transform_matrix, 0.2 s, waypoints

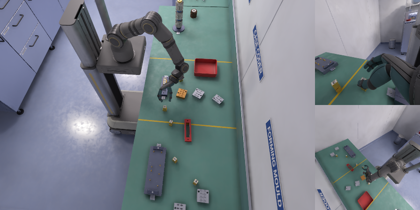R 358 -280 89, 12 -80 -59, -99 -13 -2, 35, tips 12 16 105, 20 63 106, 5 63 105. Base. Camera 442 -894 1142, -11 48 -87, 99 11 -6
matrix: 0.064 -0.991 0.116 0.358 -0.583 -0.131 -0.802 -0.280 0.810 -0.016 -0.587 0.089; gripper: 0.035; thumb: 0.012 0.016 0.105; index: 0.020 0.063 0.106; middle: 0.005 0.063 0.105
base: 0.000 0.000 0.000

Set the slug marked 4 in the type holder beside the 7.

matrix: 0.063 -0.992 0.112 0.358 -0.584 -0.128 -0.802 -0.280 0.809 -0.015 -0.587 0.088
base: 0.003 -0.116 0.003
